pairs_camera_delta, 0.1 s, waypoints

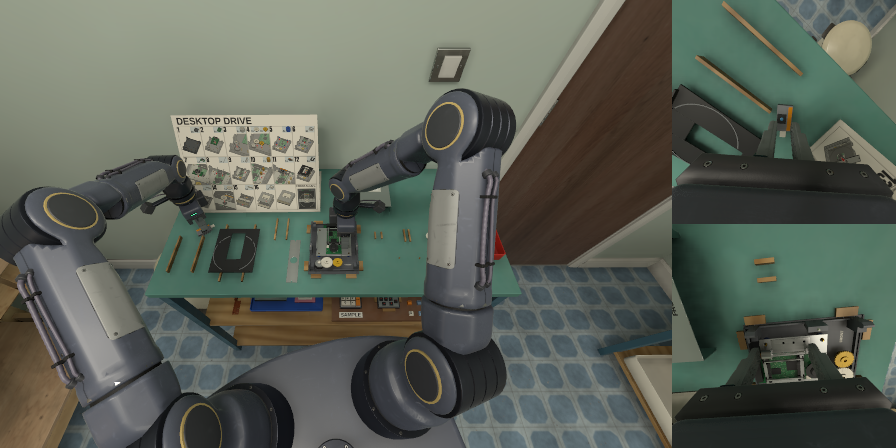R 26 31 828, 0 57 82, 0 82 -57, 69. L -411 -1 840, -1 58 81, -57 -67 48, 19. Base. Head -15 54. Camera 724, 0 -58 -82

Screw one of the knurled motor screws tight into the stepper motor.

R: position x=+0 y=-9 z=-12 rotation rx=+0.3 ry=-0.7 rz=+0.0 | L: position x=+0 y=+0 z=+0 rotation rx=+0.3 ry=+0.4 rz=+0.2 grip=-1 | base forward=+0 left=+0 turn_left=+0.0 | head pan=+0.9 tilt=+0.0
